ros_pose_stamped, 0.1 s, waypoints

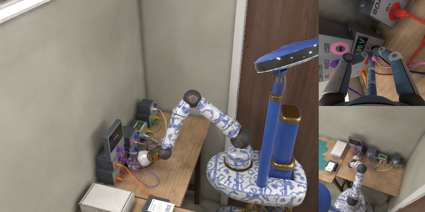R 666 98 897, 86 -13 -49, -47 16 -87, 8, tips 0 -7 143, 14 1 146, -12 6 146. Base. Camera 140 1453 2189, 20 -82 -54, -98 -21 -4
pose: {position: {x: 0.6660, y: 0.0981, z: 0.8967}, orientation: {x: -0.534, y: 0.679, z: -0.365, w: 0.346}}
gripper: {position: 0.0076}
thumb: {thumb_x: 0.0000, thumb_y: -0.0072, thumb_z: 0.1433}
index: {index_x: 0.0140, index_y: 0.0013, index_z: 0.1457}
middle: {middle_x: -0.0125, middle_y: 0.0064, middle_z: 0.1463}
base: {forward: 0.0000, left: 0.0000, turn_left: 0.000}

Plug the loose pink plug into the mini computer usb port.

pose: {position: {x: 0.6665, y: 0.0975, z: 0.8892}, orientation: {x: -0.535, y: 0.679, z: -0.365, w: 0.347}}
gripper: {position: 0.0000}
thumb: {thumb_x: 0.0000, thumb_y: -0.0050, thumb_z: 0.1422}
index: {index_x: 0.0005, index_y: 0.0003, index_z: 0.1399}
middle: {middle_x: 0.0002, middle_y: -0.0001, middle_z: 0.1399}
base: {forward: 0.0001, left: 0.0000, turn_left: 0.000}
